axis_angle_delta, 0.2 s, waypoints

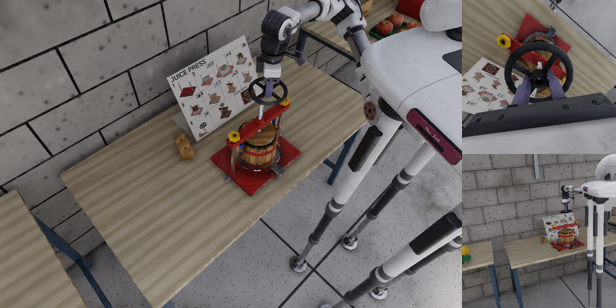R 434 320 1105, 0 0 -100, -91 41 0, 33. Base. Camera -228 721 1806, 54 -22 -81, -38 -93 0

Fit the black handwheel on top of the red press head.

position: 0.2 0.1 -0.1; rotation: 0.16 -0.38 0.91 0.1; gripper: 0.0
base: 0.0 0.0 0.0
